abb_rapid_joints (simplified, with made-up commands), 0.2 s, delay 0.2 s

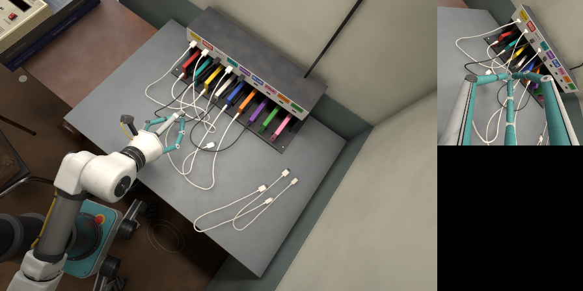R joints -26 -3 0 136 -14 -52 84, 459 -310 123, 83 -17 -52, -5 -97 25, 9, tips 0 -12 199, 10 5 198, -9 5 198. Torso joints 465. Base. Camera 180 -464 841, 32 3 -95, 33 -94 8
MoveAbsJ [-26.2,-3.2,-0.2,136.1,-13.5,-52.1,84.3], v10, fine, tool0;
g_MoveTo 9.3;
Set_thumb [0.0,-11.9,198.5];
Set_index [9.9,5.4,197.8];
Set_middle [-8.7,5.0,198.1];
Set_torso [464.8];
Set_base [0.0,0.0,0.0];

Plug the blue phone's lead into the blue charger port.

MoveAbsJ [-19.3,1.6,-6.2,136.6,-11.2,-78.5,79.2], v150, fine, tool0;
g_MoveTo 16.8;
Set_thumb [0.0,-15.1,198.9];
Set_index [12.9,7.8,199.1];
Set_middle [-12.9,7.5,199.3];
